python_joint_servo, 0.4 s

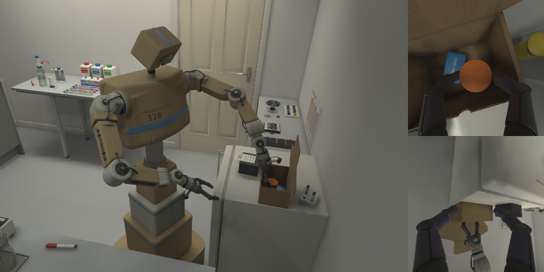R joints 51 24 -98 91 -1 -20 -30, 419 25 62, 44 71 -55, -85 53 1, 69, tips 0 -43 146, 0 43 147. L joints 87 10 -125 48 -46 -1 -120, 606 261 89, 41 9 -91, 23 -97 1, 51, tips 0 33 146, 0 -34 146. Torso joints 621. Base. Camera 1064 -837 991, -56 67 -49, 75 66 4
right.servo_j([0.888, 0.426, -1.710, 1.584, -0.011, -0.352, -0.522])
right.gripper.move(0.069)
right.move_thumb(0.000, -0.043, 0.146)
right.move_index(0.000, 0.043, 0.147)
left.servo_j([1.521, 0.180, -2.186, 0.838, -0.808, -0.013, -2.094])
left.gripper.move(0.051)
left.move_thumb(0.000, 0.033, 0.146)
left.move_index(0.000, -0.034, 0.146)
torso.move(0.621)
base.move(0.000, 0.000, 0.000)

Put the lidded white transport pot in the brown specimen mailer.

right.servo_j([0.889, 0.427, -1.710, 1.584, -0.011, -0.350, -0.522])
right.gripper.move(0.068)
right.move_index(0.000, 0.042, 0.147)
left.servo_j([1.508, 0.177, -2.189, 0.830, -0.796, -0.019, -2.095])
left.gripper.move(0.036)
left.move_thumb(0.000, 0.009, 0.138)
left.move_index(0.000, 0.003, 0.133)
